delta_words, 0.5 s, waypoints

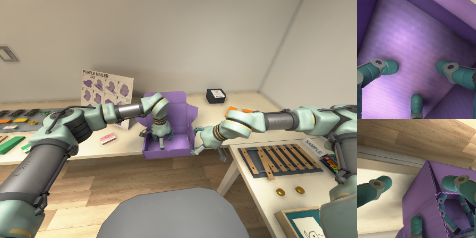R 91 446 348, -37 86 36, -92 -39 -1, 73, tips 0 -45 147, 39 23 147, -38 22 147. L -83 499 400, 0 100 1, -91 -1 42, 57, tips 0 37 146, 31 -17 145, -32 -18 145. Base. Head -7 40. Camera 515, 0 65 76, 100 0 0

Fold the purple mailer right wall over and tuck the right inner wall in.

R left 53 up 2 away 5 tipnear 1 ccw 2 tipright 5 open 3t500500500i500500500m497505499 L left 1 down 10 near 1 tipnear 1 open 8t500503501i503498502m497498501 B500500500
